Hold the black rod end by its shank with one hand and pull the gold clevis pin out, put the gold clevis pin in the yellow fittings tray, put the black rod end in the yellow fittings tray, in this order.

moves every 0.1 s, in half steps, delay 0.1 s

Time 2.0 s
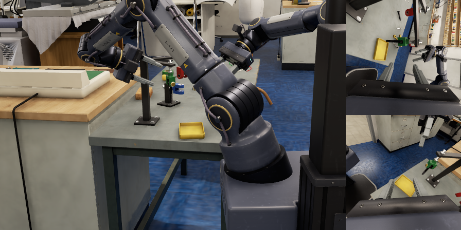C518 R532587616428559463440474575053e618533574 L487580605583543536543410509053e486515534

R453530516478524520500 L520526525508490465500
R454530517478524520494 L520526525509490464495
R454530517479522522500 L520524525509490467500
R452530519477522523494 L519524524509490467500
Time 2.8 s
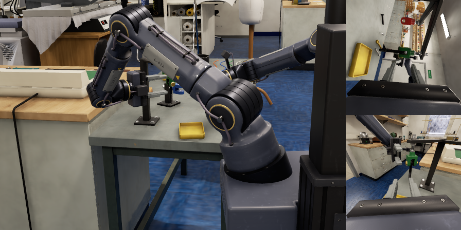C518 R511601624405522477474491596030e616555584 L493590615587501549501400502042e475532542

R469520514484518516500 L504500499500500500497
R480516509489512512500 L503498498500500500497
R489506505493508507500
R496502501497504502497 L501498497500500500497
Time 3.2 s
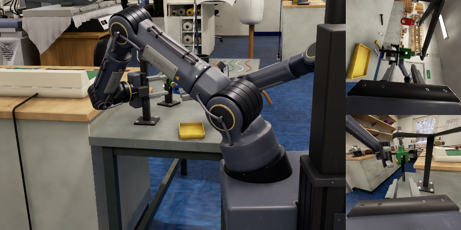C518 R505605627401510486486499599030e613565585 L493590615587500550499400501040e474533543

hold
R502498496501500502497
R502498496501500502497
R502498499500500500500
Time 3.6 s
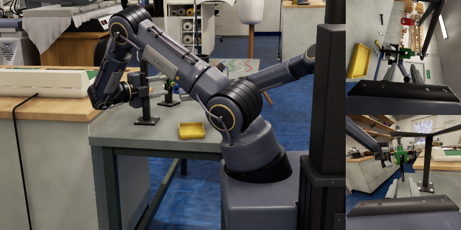C518 R504605627401509487487500599027e613566586 L493590615587500550499400501039e474533543

R502498499
hold
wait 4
R504496495 L505496497
hold
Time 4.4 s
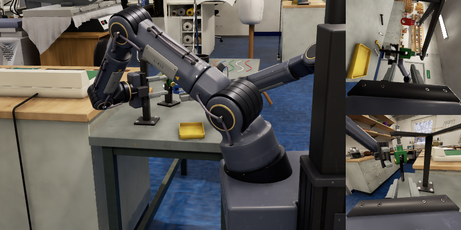C518 R504605628401509487487500599027e613567586 L493590615587500550499400501039e474533543

hold
hold
R487498495 L517502507500500500481
R473498492 L531506517
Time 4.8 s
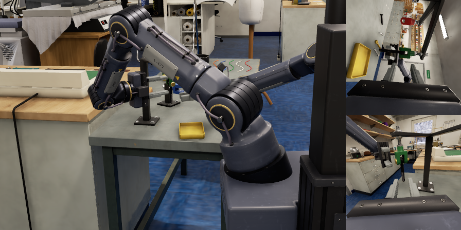C518 R504605627401509487487500599027e614566586 L493590615587500550499400501039e474532543

R466498489 L536506521
R470500492 L530502518
R475500493 L522500514
R485500496 L512500511
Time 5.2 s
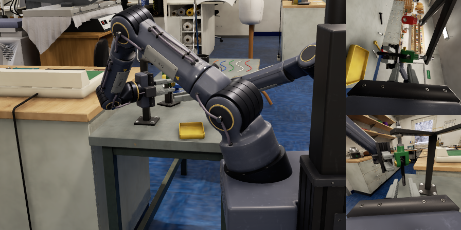C518 R498605626401509487487500599027e608568584 L500592619587500550499400501020e475533545

R492498496 L506498505
L502496503
hold
L501498502
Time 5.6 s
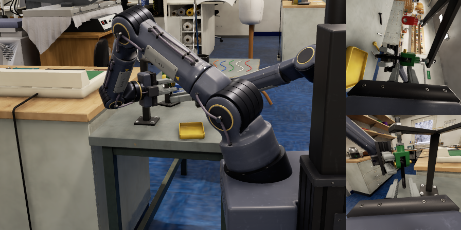C518 R495605625401509487487500599027e606569583 L501592621587500550499400501020e476533546

R502498499500500500473
hold
hold
L500498500
hold
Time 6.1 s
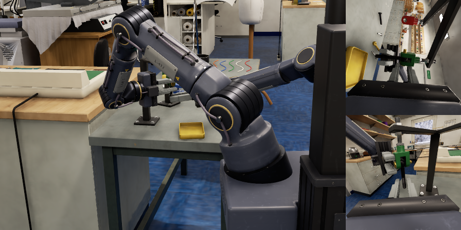C518 R495605625401509487487500599012e606570583 L501592621587500549499400501020e475533546

hold
L500498500500498500480
hold
hold
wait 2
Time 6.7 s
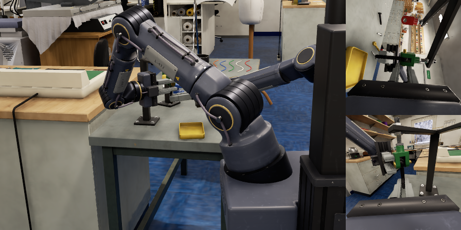C518 R495605626401509487487500599008e606570583 L501592621587500549499400501014e475533546

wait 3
L502496499
R502498499
L504496495
L506496491
L508496487
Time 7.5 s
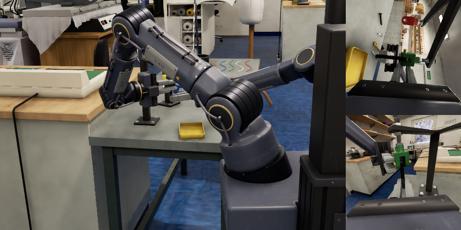C518 R495605626401509487487500599008e606570583 L501592621586500550499400501013e476533546

L511496480
L513496476
L515496473
L519496465
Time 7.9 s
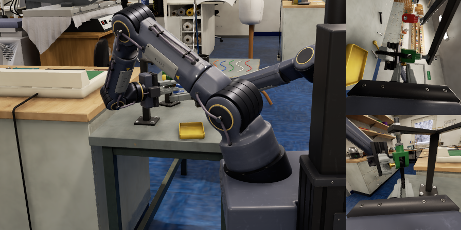C518 R495605626401509487487500599008e606570583 L502592619586500551499400501013e476532544

L522496458
L522498461
L516498470
L510498483
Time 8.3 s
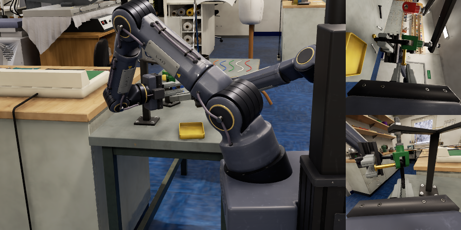C518 R495605626401509487487500599008e606570583 L506592611587500550499400501013e477528541

L504498492
hold
hold
hold
R519500506
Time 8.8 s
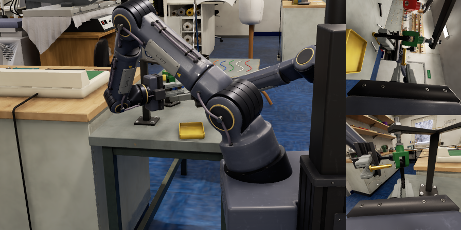C518 R495605626401509487487500599008e606570583 L507592610587500550499400501013e477528540

R536502514502498499500
R542504515505496494500
R537504508511494488500 L503498498501502502500
R535504505519492482500 L505504497498502508500
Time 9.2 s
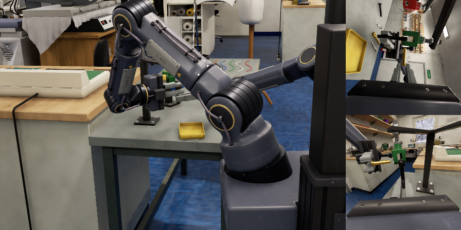C518 R501607629402512485485498599008e609569584 L507592610587500550499400501013e477528541

R534506503523490477500 L508510497496504515500
R533506502523488474500 L512516496494506523500
R533508502522488472500 L512524496492508530500
R533508502523488474500 L514524495489510534500
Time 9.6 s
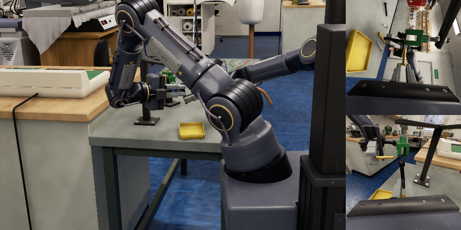C518 R508608630407532481476485596008e609563584 L508595610588513546513401504013e479525541

R535506505523490474500 L512524496491510536500
R537506504523488474500 L512526496492510537500
R537506504523488474500 L512526496491510536500
R537508504523488474500 L511524495489510537500
